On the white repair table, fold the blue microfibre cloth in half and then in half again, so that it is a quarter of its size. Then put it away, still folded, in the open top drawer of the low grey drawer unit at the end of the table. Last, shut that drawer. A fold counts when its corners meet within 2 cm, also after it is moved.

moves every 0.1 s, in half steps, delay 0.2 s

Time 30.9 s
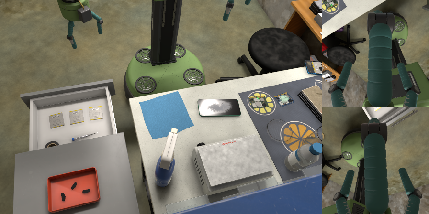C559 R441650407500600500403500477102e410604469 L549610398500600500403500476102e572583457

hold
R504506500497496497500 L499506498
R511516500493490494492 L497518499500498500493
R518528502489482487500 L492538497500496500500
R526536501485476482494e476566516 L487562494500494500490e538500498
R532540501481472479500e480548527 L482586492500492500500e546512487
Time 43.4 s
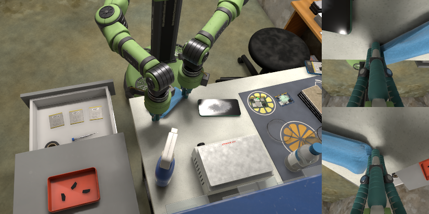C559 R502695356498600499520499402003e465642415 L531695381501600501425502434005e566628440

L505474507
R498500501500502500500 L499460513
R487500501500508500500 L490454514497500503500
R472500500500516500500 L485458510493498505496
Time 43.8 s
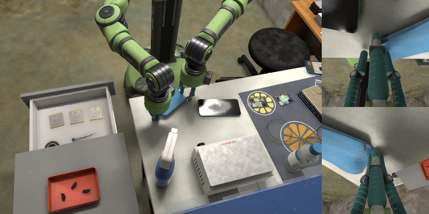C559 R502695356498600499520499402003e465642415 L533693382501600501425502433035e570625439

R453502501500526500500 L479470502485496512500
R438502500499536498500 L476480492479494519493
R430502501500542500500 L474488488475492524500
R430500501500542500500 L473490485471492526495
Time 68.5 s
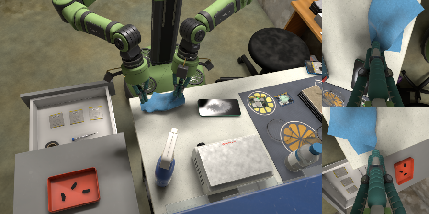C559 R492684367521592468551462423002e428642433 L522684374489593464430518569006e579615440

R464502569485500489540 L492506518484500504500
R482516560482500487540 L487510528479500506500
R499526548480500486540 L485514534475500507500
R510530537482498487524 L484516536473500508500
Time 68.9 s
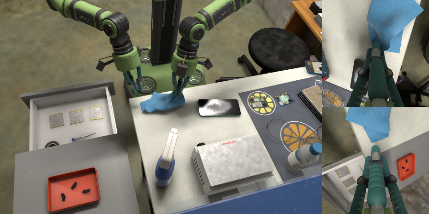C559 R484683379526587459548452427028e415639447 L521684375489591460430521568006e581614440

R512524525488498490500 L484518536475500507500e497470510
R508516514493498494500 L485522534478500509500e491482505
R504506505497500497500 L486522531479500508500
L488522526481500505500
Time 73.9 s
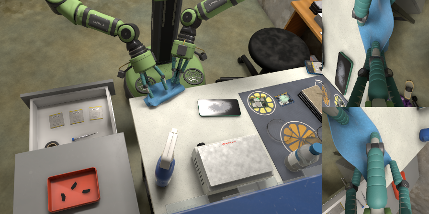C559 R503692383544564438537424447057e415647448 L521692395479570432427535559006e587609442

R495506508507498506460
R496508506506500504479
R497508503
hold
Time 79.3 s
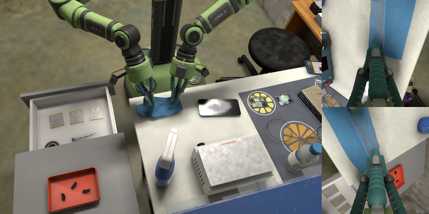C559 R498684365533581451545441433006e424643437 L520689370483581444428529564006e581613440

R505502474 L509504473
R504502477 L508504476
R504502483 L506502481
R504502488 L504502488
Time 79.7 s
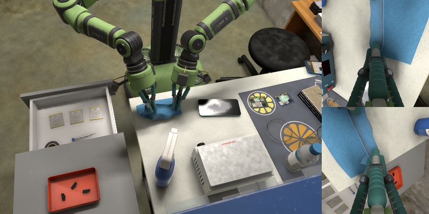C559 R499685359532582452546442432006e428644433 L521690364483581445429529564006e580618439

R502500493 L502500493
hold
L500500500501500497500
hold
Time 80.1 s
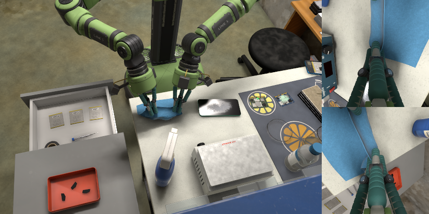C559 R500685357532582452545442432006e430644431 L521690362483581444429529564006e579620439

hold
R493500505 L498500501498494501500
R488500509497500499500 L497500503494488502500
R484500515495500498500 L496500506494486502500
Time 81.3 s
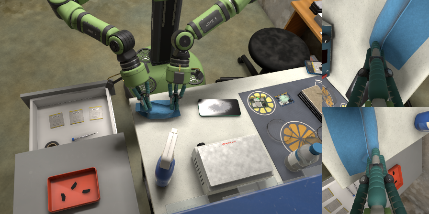C559 R495686363535577447543436436006e422644439 L519691365494577437417531546006e576621439

R489522517 L499510509497488499500e487512499
R490522514 L498512507497490499500e491516499
R492522512 L500512506497490499500e491516499
R493520509500500500500 L501510504497490499500e494516500
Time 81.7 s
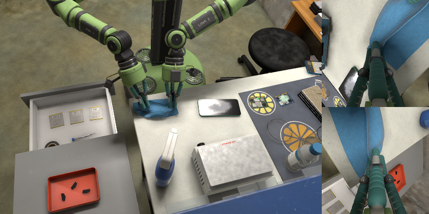C559 R493691367537575445541434438006e419644443 L517692368501575434413533536006e573624439

R494516507498500501500 L504506500499490498500e494514500
hold
L506502498499496498500
hold
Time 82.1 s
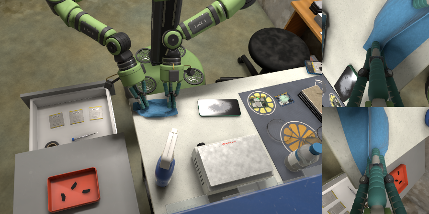C559 R492694368537574444541433438006e417645445 L517694369504574433411533531006e572627439

hold
hold
L504494494500498500510
L505486490500498500525
L507482485
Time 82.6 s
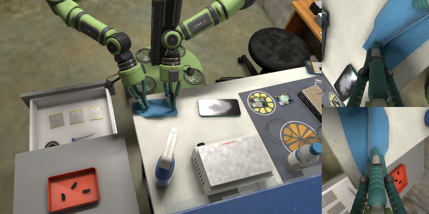C559 R492694368537574444541433439006e417645445 L517694369505574433411533531006e572627439

L503484486501500497526
L501486487
R500502500 L502486493502502499506
L502488506
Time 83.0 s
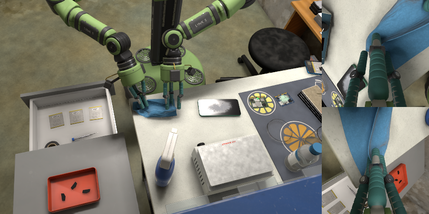C559 R492694368537574444541433438006e417645445 L518691366505574433410533530041e571627439

L502492521
L497498537
L497500548503498501500
L497500555504500500500
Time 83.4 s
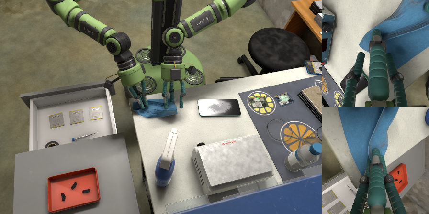C559 R492694368537574444541433438006e417645445 L518689367505574433411533531047e573625439

L499496558506500500500
L502490557506500500500
L505482552506500500500e517468504
L508472544506500500500e519466506
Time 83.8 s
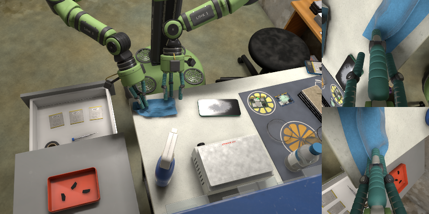C559 R492694368537574444541433438006e417645445 L518689377505576435411533531047e576622439

L511466534506500500500
L508474521
hold
hold
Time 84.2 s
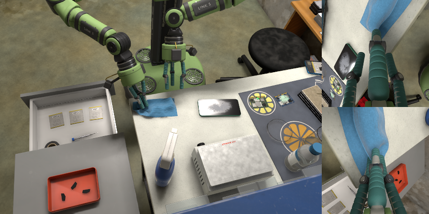C559 R492694368537574444541433438006e417645445 L519684385505578438411531532047e580617440

L500502500
hold
R500500500502500499510
R501494497502500499509
R503488492500500500525
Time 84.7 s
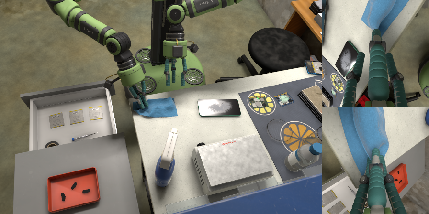C559 R492694368537574444541433438006e417645445 L520683387505579438411531533047e581616440

R507486489
R508482488500500500527
R509486490
R504488494500500500506
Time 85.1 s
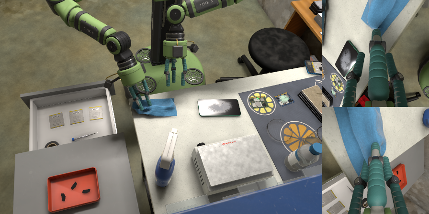C559 R492692368537574444541433438026e418645444 L520683387505579438411531533047e581616440

R500490504
R492494518
R486498531501500502500
R483500541503500501500
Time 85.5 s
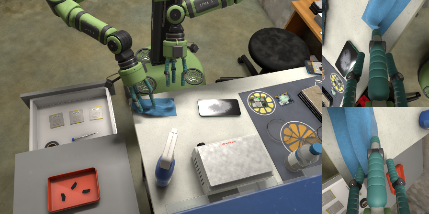C559 R493690366537574444541433438048e418644443 L520683386505579438411531533047e581616440

R480498544505500502500
R478494545505500502500
R478484538506500504500
R478474532508500505500
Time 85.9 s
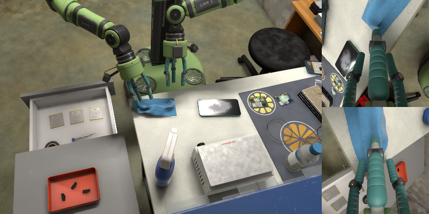C559 R490689373536575445542434437048e415642448 L520683386505579438411531533047e581616440

R481458518509500507500
R485454512509500507500
R491464505506500504500
hold
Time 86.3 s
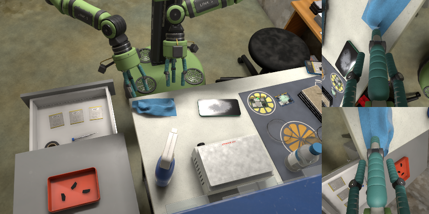C559 R486685379534579449544439434048e412639452 L520683386505579438411531533047e581616440

hold
hold
hold
R499502496511504494500 L496498491501490508500
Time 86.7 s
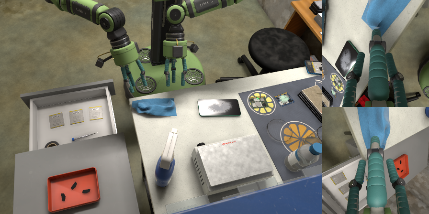C559 R485680380532581451545441433048e412638452 L520683386505579438411531533047e581616440

R493504494518510487497 L494498483500482517500
R490506491527514481500 L492496473500474523500
R488508490530516478500 L490496469501470525500
R489506489532516477500 L488494468500468528500
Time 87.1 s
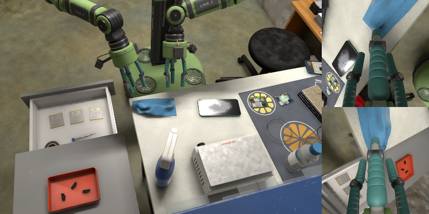C559 R484681379535583455539444427045e412638451 L519683385504579439407525526047e580617440

R490506491532516477497 L489496470500468528500
R490506491532516477500 L490494469500468528500
R488508492532518477500 L490496468500470528500
R488506490530518478500e507500489 L488494468500470528500e487512499
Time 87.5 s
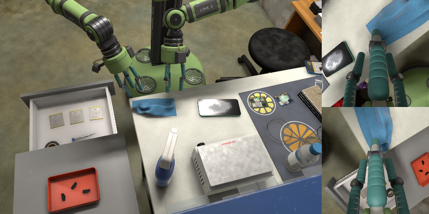C559 R482682377543584468524456414042e413639450 L517682379503580440401509507047e579620439

R489506489530516478497e508500488 L488496468498468529500e483508500
R489506489530516478500 L490494468498468529500e485512499
R490506491533516479500 L490496469500468528500e485518499
R488506492533518479500 L490498469500470528500e485518499
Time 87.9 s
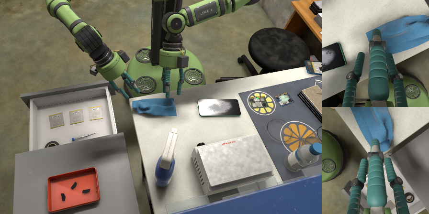C559 R480683376553583480508471405039e414639448 L515681373501580440401491487047e576623439

R489506489532518477496 L490502469500470528500
R488506490532518477500 L492510467500476522500
R489504489532516477500 L490518463499484513500
R489504489530516478500 L493534458
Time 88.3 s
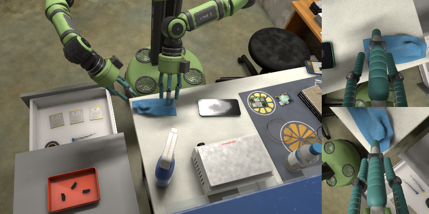C559 R478684374563577490494491401035e416641445 L513681367498581441409474468047e573626439

R489506489530516478497 L493546458499498503500
R489506489531518480500 L497548469
R492506490533516479500 L498540484
R495504491531516480500 L500532496
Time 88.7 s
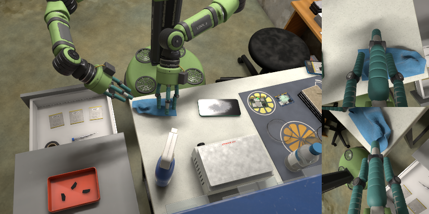C559 R476685372572570496486510402032e419643442 L512686361498580441412470463047e566632440

R497504493530516478500 L499526503
R499504492526512479500 L501518504
R505508492523508481497
R521514494516496479500 L500504500500500500497
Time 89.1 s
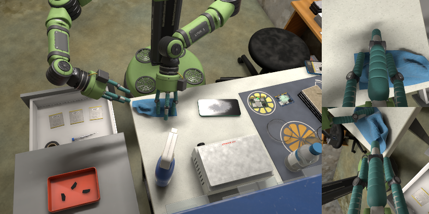C559 R475686370581558502478534409032e422646439 L511693359497580440412470464047e563637440

R537518497509486479500
R544518498504484481500 L500502500
R543514501501486487500
R536510504
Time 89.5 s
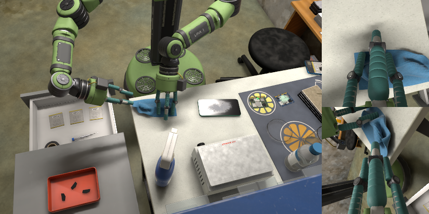C559 R479688369588546509486545412029e429651434 L511693359498580440412470464044e563637440

R532506505
R530502506
R530502506
R527502505
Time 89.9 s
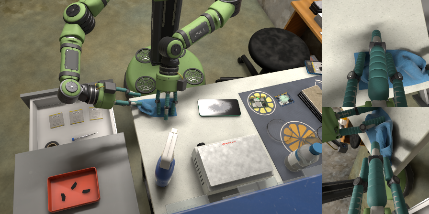C559 R486690370590542514492545411029e434654431 L511693359498580440412470464044e564637440

R522504502500500500486
R513506501
R502510499500500500472e501498497
R496512500e501498497
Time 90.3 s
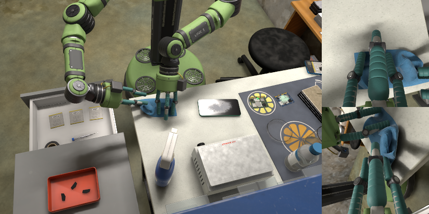C559 R491690371590542514492545411022e434655431 L511693359498580440412470464044e564637440

R495512498
R497508499
hold
hold
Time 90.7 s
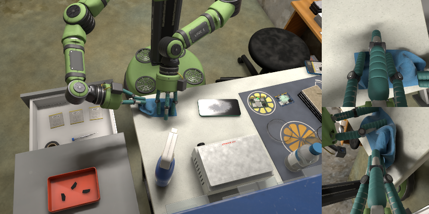C559 R490692371590542514492545411002e434655431 L511693359498580440412470464044e564637440

hold
R490504497
R481504494500500500510
R469502492500500500506
R464498495501500502507
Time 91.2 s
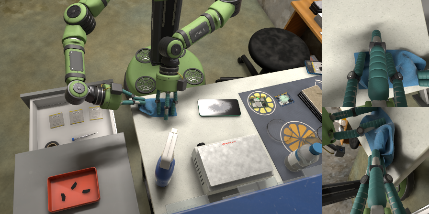C559 R490693371590542514492545411002e434655431 L511693359498580440412470464044e564637440

R457492495
R455486494500502504517
R451478495499506513500
R449472496497512520508
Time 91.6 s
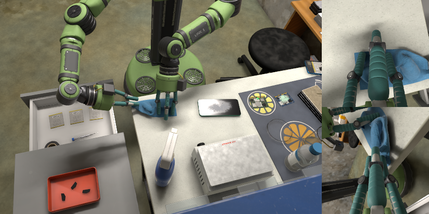C559 R483692369589543514492545411014e435654430 L511693359498580440412470464044e564637440

R454472498498514522500
R463478499498512518500
R480488499
hold
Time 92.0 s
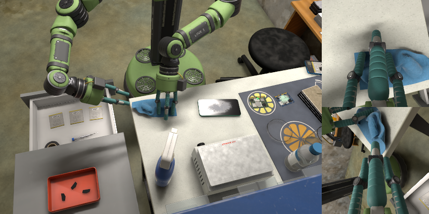C559 R474687369584553507480543412030e429649434 L511693359498580440412470464044e564637440

hold
R499500498498500501500
hold
hold
